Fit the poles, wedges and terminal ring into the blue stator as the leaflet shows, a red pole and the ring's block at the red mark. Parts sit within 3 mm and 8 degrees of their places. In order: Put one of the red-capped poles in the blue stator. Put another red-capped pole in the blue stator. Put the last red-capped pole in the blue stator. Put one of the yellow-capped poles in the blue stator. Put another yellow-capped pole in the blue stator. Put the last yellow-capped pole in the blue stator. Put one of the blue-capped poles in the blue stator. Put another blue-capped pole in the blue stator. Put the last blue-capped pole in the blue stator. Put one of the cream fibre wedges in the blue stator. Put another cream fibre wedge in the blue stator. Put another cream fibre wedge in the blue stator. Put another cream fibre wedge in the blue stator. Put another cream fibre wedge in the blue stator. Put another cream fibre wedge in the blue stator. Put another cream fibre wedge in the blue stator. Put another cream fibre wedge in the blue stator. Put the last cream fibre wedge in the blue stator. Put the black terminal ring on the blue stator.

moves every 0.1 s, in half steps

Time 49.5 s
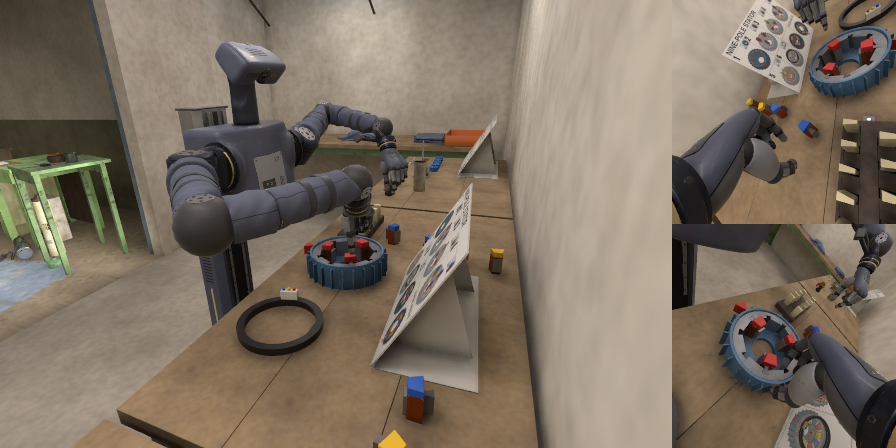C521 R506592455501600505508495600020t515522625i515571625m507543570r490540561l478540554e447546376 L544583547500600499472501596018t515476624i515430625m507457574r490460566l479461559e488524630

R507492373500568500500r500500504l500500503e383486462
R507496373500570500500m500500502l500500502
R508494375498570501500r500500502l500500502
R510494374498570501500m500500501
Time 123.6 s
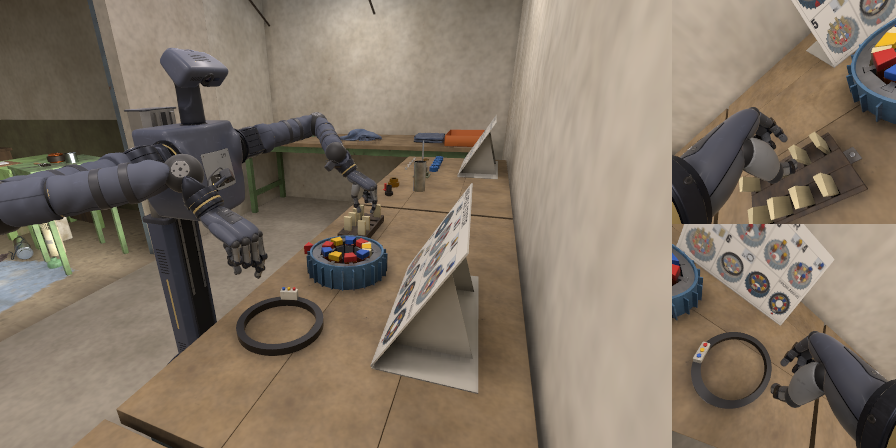C521 R451583408500600500593500462019t515523624i515570626m507544574r490541566l479539559e351542394 L522600544503600498408504539018t515476625i515430625m507457574r490460566l479461560e479534632

L500516500
L500530500502500499500t500495500i500503500
L501532502t500494500i500504500
L500522500i500504500
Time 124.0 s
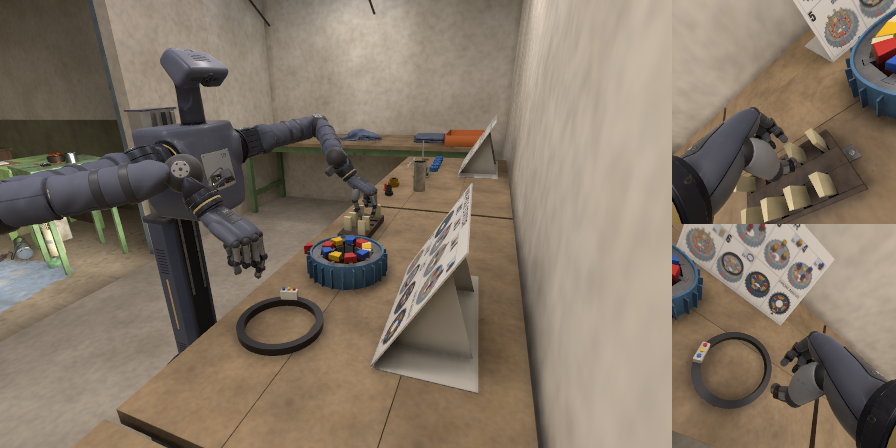C521 R452583408500600500593500462019t515523624i515570626m507544574r490541566l479539559e351542394 L522604544503600499408504539013t515473625i515432625m507457574r490460566l479461560e480536631

L498512501t500495500i500504500
Lt500496499i500503499r500500499l500500499
Lt501491497i501509497m500500498r500500497l500500498
Lt501486496i502514496m500500497l501500497
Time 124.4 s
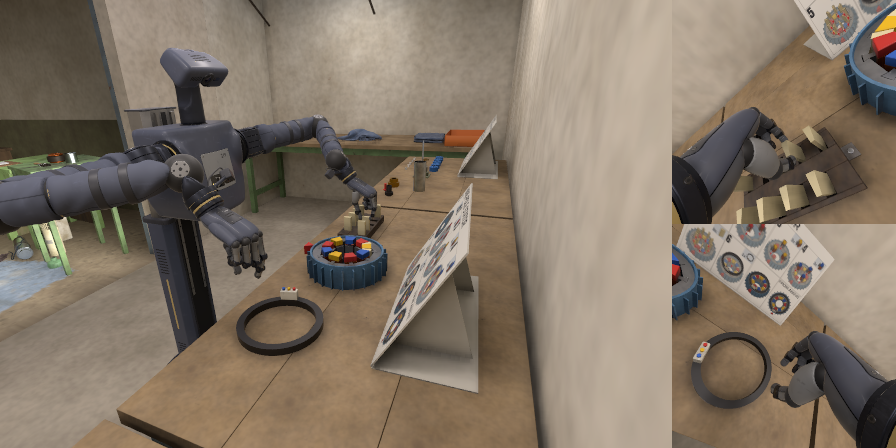C521 R451583408500600500593500462019t515523624i515570626m507544574r490541566l479539559e351542394 L522606544504600499408504539011t515471625i515434625m507457574r490460566l478461560e480537631

L500496500t501486496m500500497r500500497
L500474500i502514496m500500497r500500497l501499497e497484499
L501448497m500500497r500500497
L500420494m500500497r500500497l500500498
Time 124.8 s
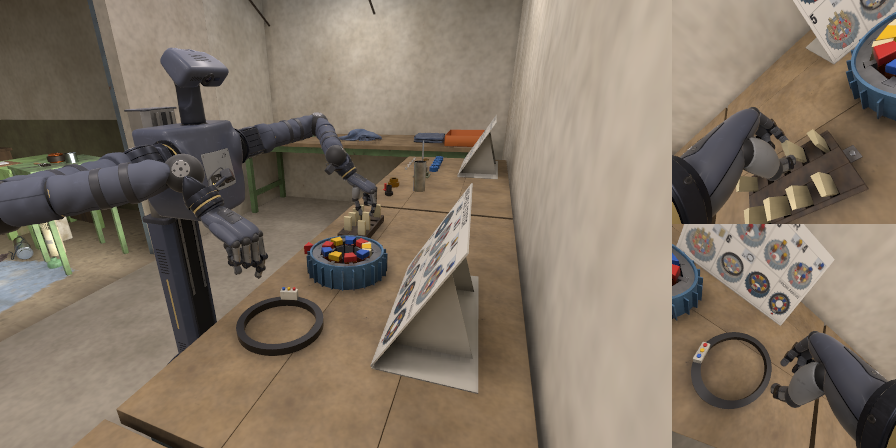C521 R452583408500600500593500462019t515523624i515570626m507544574r490541566l479539559e351541394 L522600544504600499408504539009t515470624i516435625m507457569r490460561l479460555e479534631

L498406488500502500500m500500497r500500497l500500498
L492412458500512500500
L489432424500520500500m500500497r500499497l500499498e529454450
L485460395500526500500e544458426
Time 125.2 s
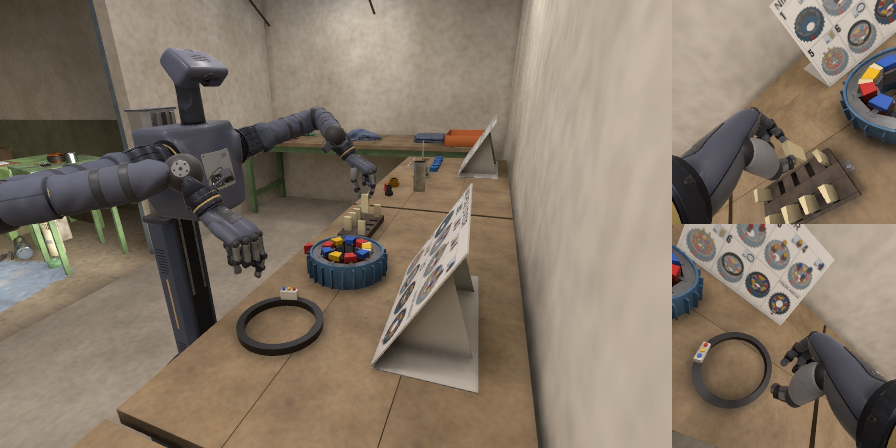C521 R451583408500600500593500462019t515523624i515570626m507544574r490541566l479539559e351542394 L521584538504600498410504544009t515470624i515435625m507457566r491460559l479460553e482526627

L483480383500530500500e548468412
L480492380500532500500m500499498r499499499l500499499e545476409
L480496380500532500500e540482406
L480500380498532501500e535490404
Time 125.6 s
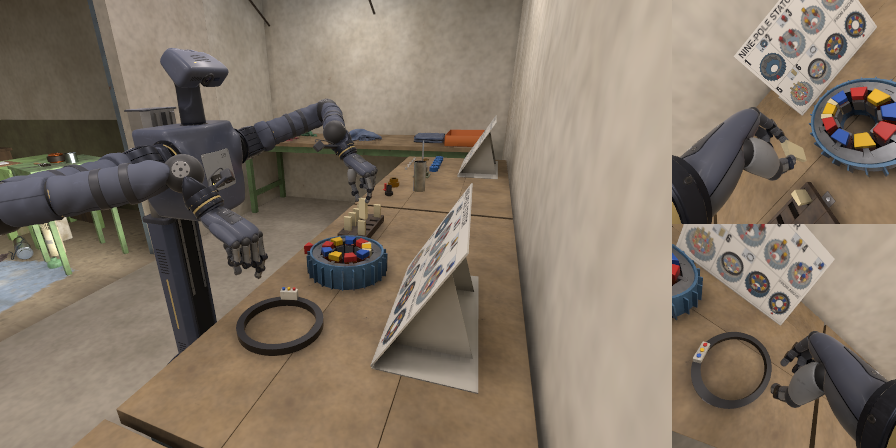C521 R452583408500600500593500462019t515523624i515570626m507544574r490541566l479539559e351542394 L516579509503600498425503566009t515470624i515435625m507456563r490458557l478459552e491520606

L482502379498532501500m500499499r500499499l500500499e530496401
L482504379497532499500e524502403
L483508381497532499500e518508399
L483512388498530501500e512512405
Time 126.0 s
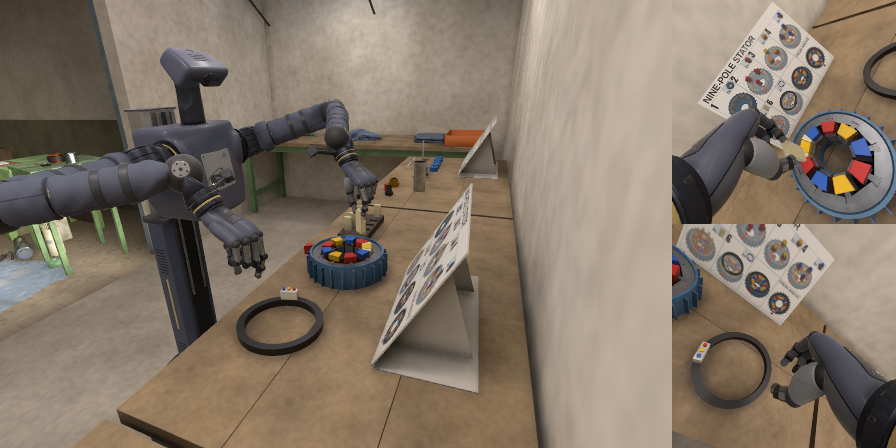C521 R452583408500600500593500462019t515523624i515570626m507544574r490541566l479539559e351541394 L512580483502600497443504582010t515470624i515436625m507455562r490457556l478459551e497520584

L485514401498526501500
L490524434497518499500
L495532468497508499500
L501524491
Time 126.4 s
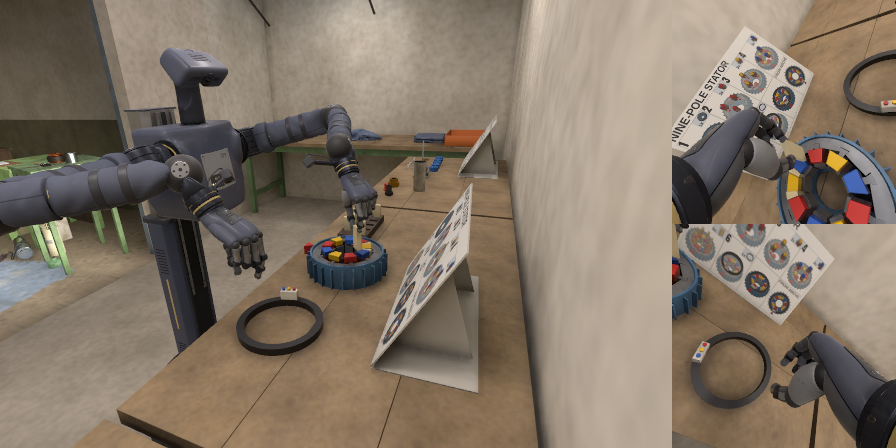C521 R451583408500600500593500462019t515523624i515570626m507544574r490541566l479539559e351541394 L510585467502600497455504589009t515469624i516436625m507455562r490457556l478459551e498525571

L502508499500500500500
hold
hold
L500500500
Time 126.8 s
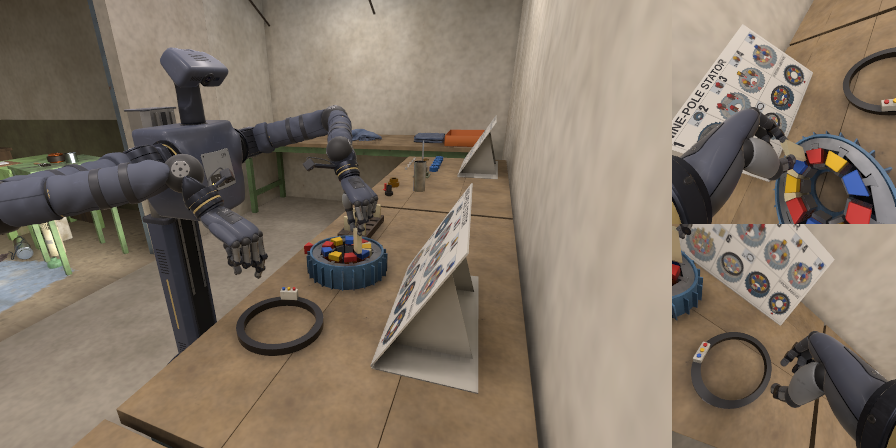C521 R451583408500600500593500462019t515523624i515570626m507544574r490541566l479539559e351541394 L510587467501600497455504589009t515469624i516436625m507455562r490457556l478459551e498525570

L499500503503500501500
L499500504507500502500
L499504503
L498508501
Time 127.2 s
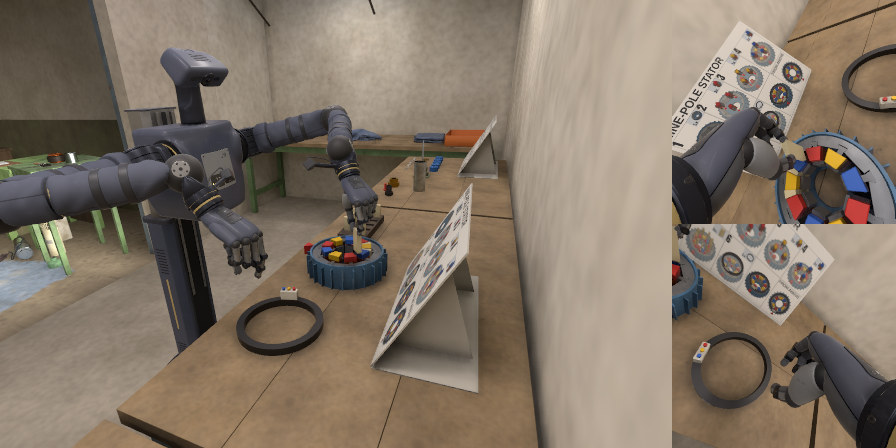C521 R451583408500600500593500462019t515523624i515570626m507544574r490541566l479539559e351541394 L510587468501600500455501589009t515469624i516436625m507455562r490457556l478459551e498525569

L500510500
L500510500
L500510500
L500510500
